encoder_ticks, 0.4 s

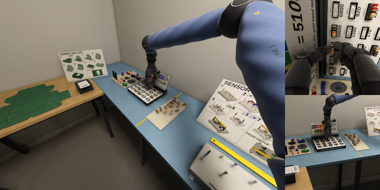R joints 116 4 -123 76 -68 30 21, 886 53 71, 3 -4 -100, -76 64 -5, 3, tips 0 -13 176, 15 11 178, -15 12 178. Torso joints 533. Camera 142 11 540, 77 13 -62, 16 -99 0
3368,2095,647,2917,1279,2387,2284,3,0,-13,176,15,11,178,-15,12,178,533

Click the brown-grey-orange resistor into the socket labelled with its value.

3367,2096,648,2920,1280,2382,2287,0,0,9,165,15,-8,169,-15,-5,169,533
